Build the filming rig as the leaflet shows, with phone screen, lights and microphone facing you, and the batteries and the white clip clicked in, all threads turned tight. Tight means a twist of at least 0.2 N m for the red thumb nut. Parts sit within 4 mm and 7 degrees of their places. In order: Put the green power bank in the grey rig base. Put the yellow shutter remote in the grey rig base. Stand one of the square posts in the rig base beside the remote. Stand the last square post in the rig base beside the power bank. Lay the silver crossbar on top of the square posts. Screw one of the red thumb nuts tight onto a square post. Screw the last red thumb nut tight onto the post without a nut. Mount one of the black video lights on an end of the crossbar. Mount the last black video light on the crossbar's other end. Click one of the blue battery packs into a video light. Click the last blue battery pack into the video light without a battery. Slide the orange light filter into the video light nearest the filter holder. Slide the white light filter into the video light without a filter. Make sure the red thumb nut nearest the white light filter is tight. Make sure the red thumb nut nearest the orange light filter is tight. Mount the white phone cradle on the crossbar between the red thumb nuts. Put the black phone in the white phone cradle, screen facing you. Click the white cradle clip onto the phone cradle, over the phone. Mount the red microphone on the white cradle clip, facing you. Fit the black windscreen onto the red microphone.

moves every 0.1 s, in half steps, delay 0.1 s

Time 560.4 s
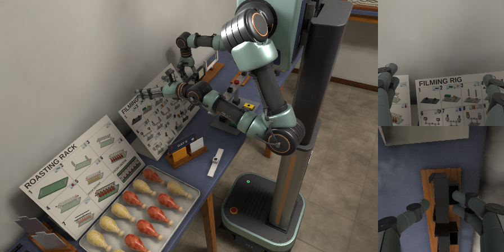C544 R479720581500600500416501554033t500474645i512524647m488525647e548646545 L450651472419518556559511580126t500575645i512426647m488426647e560650391

R501518498t500506499i500494499m500495499
Rt500502500i500497500m500498500
Rt500504499i500497499m500498499
R503498500t500515495i500489496m500489497
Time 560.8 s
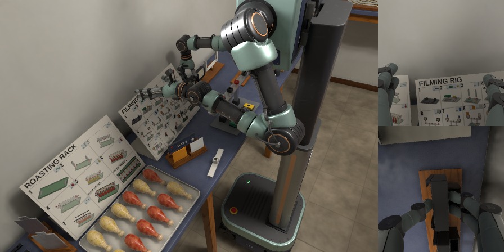C544 R479723581500600500416500554021t500481645i512518647m488519646e548646545 L450651472419518556559511580126t500575645i512426647m488426647e560650391

Rt500524490i500482493m500482494
Rt500526487i500478491m500479492
hold
Rm500479491
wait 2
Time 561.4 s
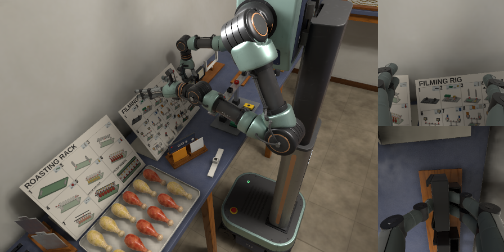C544 R479723581500600500416500554016t500484645i512517646m488517646e548646545 L450651472419518556559511580126t500575645i512426647m488426647e560650391

R503490500502500501500
R501482498
R502474497503500500500
R502466497
R503464500
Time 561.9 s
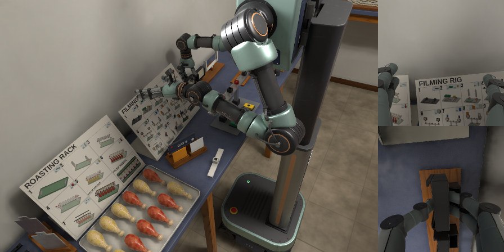C544 R479719581500600501416500554016t500484645i512517646m488517646e549647544 L450651472419518556559511580126t500575645i512426647m488426647e560650391

R502466501
R503480500
hold
hold
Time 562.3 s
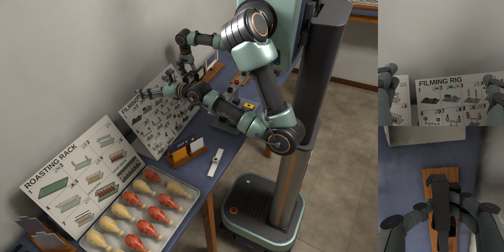C544 R479714581500600501416500554016t500484645i512517646m488517646e549647543 L450651472419518556559511580126t500575645i512426647m488426647e560650391

hold
R500474497
R501450496
R499426494502502501500
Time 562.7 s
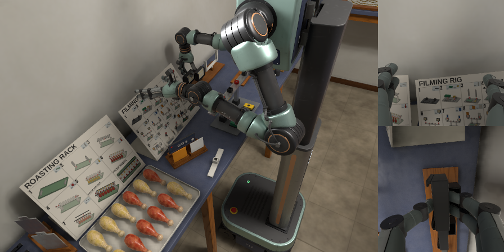C544 R479709580500600501416499554016t500484645i512517646m488517646e550647542 L450651472419518556559511580126t500575645i512426647m488426647e560650391

R497410493
R492396494503502500500
R487396498503502500500
R476410503500502500500
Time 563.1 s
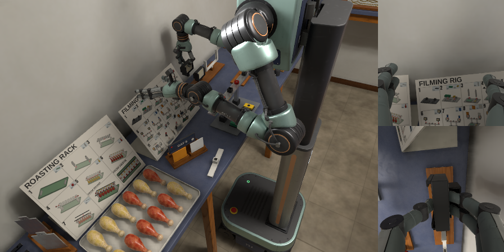C544 R477688580500600503417498555016t500484645i512517646m488517646e546646541 L450651472419518556559511580126t500575645i512426647m488426647e560650391

R471434506
R479464505498502499500
hold
hold
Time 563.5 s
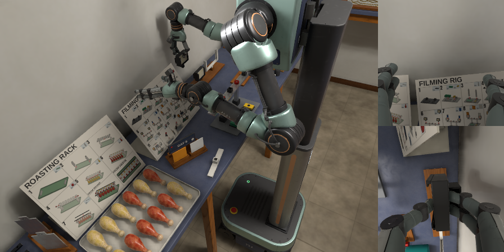C544 R472680580500600502417499556016t500484645i512517646m488517646e541641543 L449651472419518556559511580126t500575645i512426647m488426647e560650391

hold
hold
hold
B496502500
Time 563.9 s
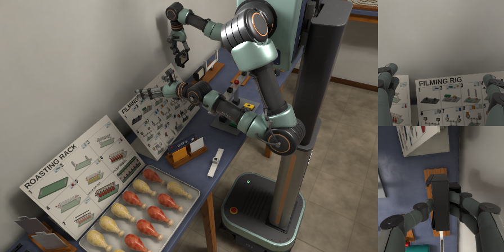C544 R473680580500600502417499556016t500484645i512517646m488517646e541641543 L450651472419518556559511580126t500575645i512426647m488426647e560650391

B486509500
B473517500
R508492489502500501500 B462524500
B459526500
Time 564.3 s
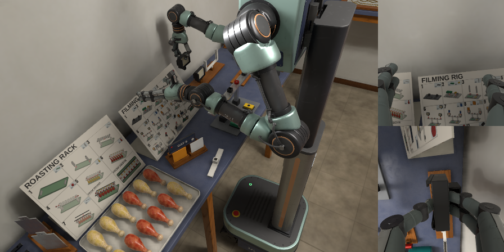C544 R478681572501600502417500556016t500484645i512517646m488517646e547641533 L454651464419519556558511580126t500575645i512426647m488426647e566649380

B465522500
B478514500
B491506500
B494504500
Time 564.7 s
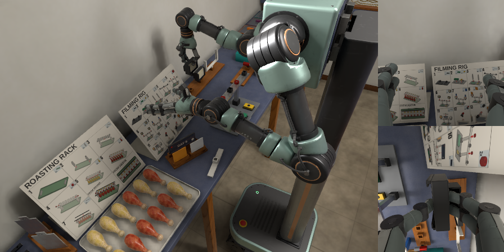C544 R485678556499600503417498556016t500484645i512517646m488517646e552641521 L462650447419517557559511580126t500575645i512426647m488426647e571650369

B487509500
B475517500
B465525500
B457531500
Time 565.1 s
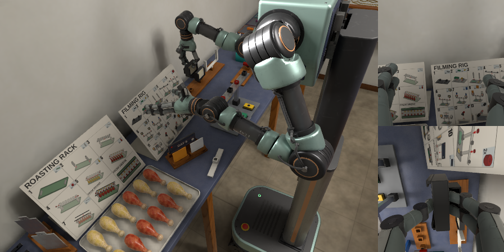C544 R488681551501600501417500556016t500484645i512517646m488517646e558642511 L465651443419519556558511580126t500575645i512426647m488426647e576649358

B452534500
B447537500
R494504513 B447537500
B447538500
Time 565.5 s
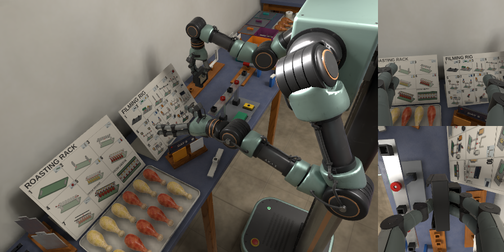C544 R500680523500600503417499556016t500484645i512517646m488517646e568641487 L477651415419518556559511580126t500575645i512426647m488426647e587650334

B449536500
B452533500
B457530500
B464525500
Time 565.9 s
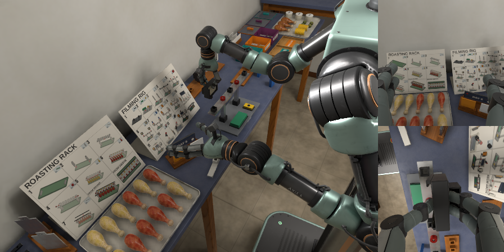C544 R510679500500600503417498556016t500484645i512517646m488517646e578641464 L487650392419518556559511580126t500575645i512426647m488426647e597650311

B474519500
B483512500
hold
hold
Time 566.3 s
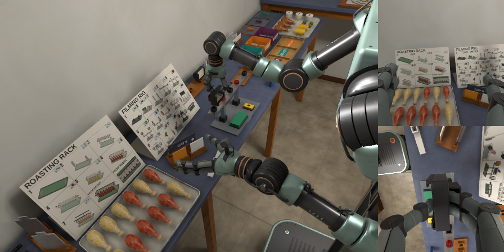C544 R514679491500600503417498556016t500484645i512517646m488517646e583641455 L491650382419518556559511580126t500575645i512426647m488426647e601650302

hold
hold
hold
hold
